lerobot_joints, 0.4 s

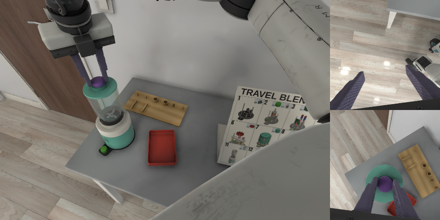R joints 107 17 -94 82 -87 87 63, 552 -52 1075, 25 0 -97, 2 -100 0, 35. L joints 55 68 -48 122 -96 104 18, 371 319 965, 0 0 -100, -50 -86 0, 100. Torso joints 393. Base. Head -30 49. Camera 138 -39 1359, 57 -33 -75, -50 -87 0
{"right_j1.pos": 106.8, "right_j2.pos": 17.2, "right_j3.pos": -94.2, "right_j4.pos": 81.5, "right_j5.pos": -87.3, "right_j6.pos": 86.6, "right_j7.pos": 63.0, "right_grip.pos": 28, "left_j1.pos": 55.0, "left_j2.pos": 68.4, "left_j3.pos": -48.2, "left_j4.pos": 122.1, "left_j5.pos": -95.8, "left_j6.pos": 103.7, "left_j7.pos": 18.1, "left_grip.pos": 78, "t1.pos": 392.7, "forward.pos": 0.0, "left.pos": 0.0, "turn_left.pos": 0.0, "pan.pos": -29.9, "tilt.pos": 49.0}

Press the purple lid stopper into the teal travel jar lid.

{"right_j1.pos": 106.5, "right_j2.pos": 17.2, "right_j3.pos": -94.6, "right_j4.pos": 81.7, "right_j5.pos": -87.6, "right_j6.pos": 86.2, "right_j7.pos": 63.1, "right_grip.pos": 20, "left_j1.pos": 55.0, "left_j2.pos": 68.4, "left_j3.pos": -48.3, "left_j4.pos": 122.0, "left_j5.pos": -95.9, "left_j6.pos": 103.7, "left_j7.pos": 18.1, "left_grip.pos": 78, "t1.pos": 392.9, "forward.pos": 0.0, "left.pos": -0.1, "turn_left.pos": 0.0, "pan.pos": -29.8, "tilt.pos": 49.0}
